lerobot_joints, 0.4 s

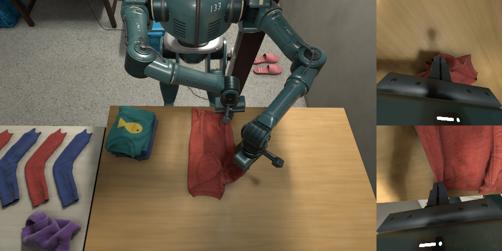R joints 99 -6 -108 85 -78 62 -92, 383 143 49, -1 17 -99, -2 -99 -17, 3. L joints 94 26 -98 68 -95 80 -96, 612 175 93, 19 8 -98, 64 -77 6, 2. Torso joints 330. Base. Camera 817 -41 859, -43 2 -90, 0 100 2
{"right_j1.pos": 98.5, "right_j2.pos": -6.1, "right_j3.pos": -108.3, "right_j4.pos": 84.6, "right_j5.pos": -78.2, "right_j6.pos": 62.3, "right_j7.pos": -91.8, "right_grip.pos": 3, "left_j1.pos": 93.9, "left_j2.pos": 25.6, "left_j3.pos": -98.5, "left_j4.pos": 68.3, "left_j5.pos": -95.0, "left_j6.pos": 80.0, "left_j7.pos": -96.3, "left_grip.pos": 2, "t1.pos": 329.7, "forward.pos": 0.0, "left.pos": 0.0, "turn_left.pos": 0.0}

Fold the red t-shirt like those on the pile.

{"right_j1.pos": 97.4, "right_j2.pos": -12.0, "right_j3.pos": -109.2, "right_j4.pos": 77.7, "right_j5.pos": -77.0, "right_j6.pos": 66.2, "right_j7.pos": -93.4, "right_grip.pos": 3, "left_j1.pos": 91.2, "left_j2.pos": 28.2, "left_j3.pos": -99.9, "left_j4.pos": 66.0, "left_j5.pos": -96.2, "left_j6.pos": 77.1, "left_j7.pos": -108.3, "left_grip.pos": 3, "t1.pos": 329.7, "forward.pos": -0.1, "left.pos": -0.1, "turn_left.pos": 0.0}
